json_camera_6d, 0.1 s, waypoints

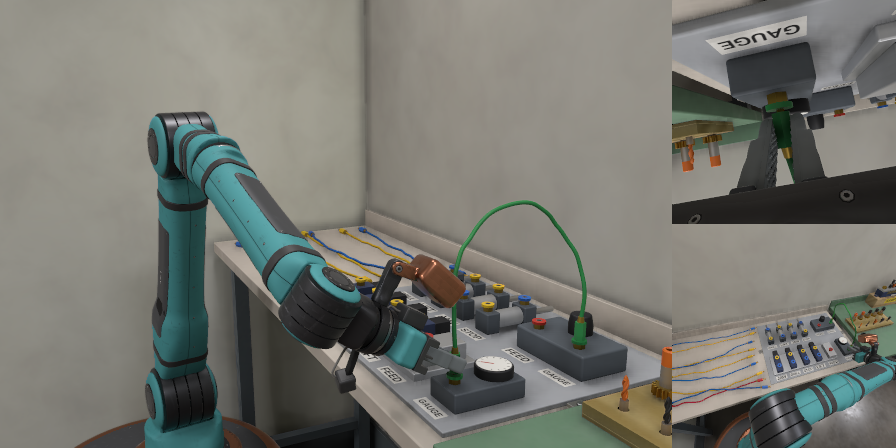R 162 192 895, 81 40 42, -39 -17 91, 13. Camera 453, -2 -98 -21
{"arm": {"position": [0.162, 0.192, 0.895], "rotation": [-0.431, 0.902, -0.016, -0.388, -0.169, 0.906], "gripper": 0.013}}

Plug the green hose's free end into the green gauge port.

{"arm": {"position": [0.164, 0.209, 0.901], "rotation": [-0.451, 0.892, -0.023, -0.389, -0.173, 0.905], "gripper": 0.000}}
